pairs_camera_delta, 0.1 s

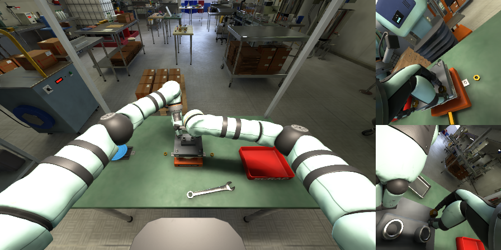R 56 46 611, 0 68 73, 41 -67 62, 13, tips 13 22 105, 13 57 105, 6 37 62. L -51 44 613, 0 69 72, -31 -69 66, 11, tips 13 -23 104, 13 -57 105, 6 -36 62. Base. Head 0 42. Camera 598, 0 -69 -73

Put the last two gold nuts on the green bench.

R: position x=-1 y=+0 z=+1 grip=-1 thumb thumb_x=+0 thumb_y=+0 thumb_z=+0 index index_x=+0 index_y=+0 index_z=+0 middle middle_x=-1 middle_y=+0 middle_z=+0 | L: position x=+0 y=+0 z=+0 grip=+1 thumb thumb_x=+0 thumb_y=+0 thumb_z=+0 index index_x=+0 index_y=+0 index_z=+0 middle middle_x=+0 middle_y=+0 middle_z=+1 | base forward=+0 left=+0 turn_left=+0.0
